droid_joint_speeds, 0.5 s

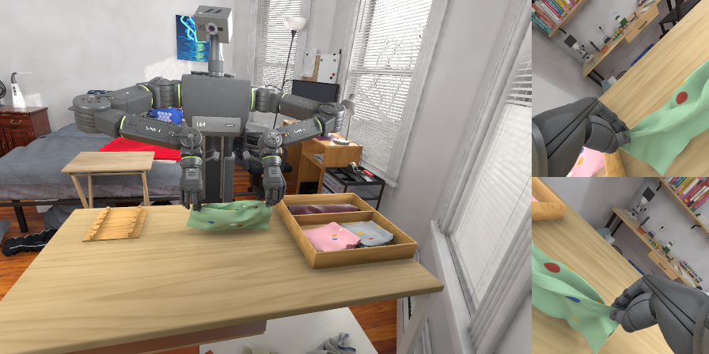R joints 81 39 -100 118 40 -76 89, 491 -89 103, -2 0 -100, 100 0 -2, 0, tips 16 35 103, 19 47 107, 7 44 105, -11 39 102, -23 40 92. L joints 85 47 -104 120 41 -71 86, 492 137 106, -2 0 -100, -100 0 2, 0, tips 14 -35 104, 18 -45 106, 3 -42 105, -11 -39 103, -23 -40 92. Torso joints 727. Base. Camera 1226 -97 499, -89 26 -37, 25 96 8

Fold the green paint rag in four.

[0.03, -0.16, -0.06, -0.50, 0.28, 0.27, -0.28, 1.00, 0.000, 0.000, 0.000, 0.000, 0.000, 0.000, 0.000, 0.000, 0.000, 0.000, 0.000, 0.000, 0.000, 0.000, 0.000, -0.03, -0.20, 0.01, -0.52, 0.30, 0.20, -0.32, 1.00, 0.000, 0.000, 0.000, 0.000, 0.000, 0.000, 0.000, 0.000, 0.000, 0.000, 0.000, 0.000, 0.000, 0.000, 0.000, 0.000, 0.000, 0.000, 0.000]
